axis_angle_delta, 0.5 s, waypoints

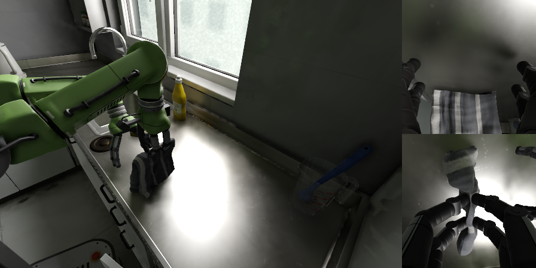R 469 -8 146, -2 9 -100, -30 95 9, 1, tips 19 -6 147, 18 11 147, -18 10 147, -18 -6 147. L 421 120 37, 15 -45 -88, 95 32 0, 126, tips 18 72 147, 18 -72 146, -18 -72 146, -18 72 146. Camera 380 -439 513, 40 71 -59, 89 -46 5

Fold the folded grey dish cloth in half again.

right position: -1.4 3.8 5.9; rotation: -0.99 -0.13 -0.02 1.5; gripper: 0.0; thumb: 0.0 1.3 -0.6; index: 0.0 -1.9 -0.9; middle: 0.0 -1.9 -0.9; ring: 0.0 1.9 -1.0
left position: 0.0 0.0 0.0; index: 0.0 0.0 0.0; middle: 0.0 0.0 0.0; ring: 0.0 0.0 0.0
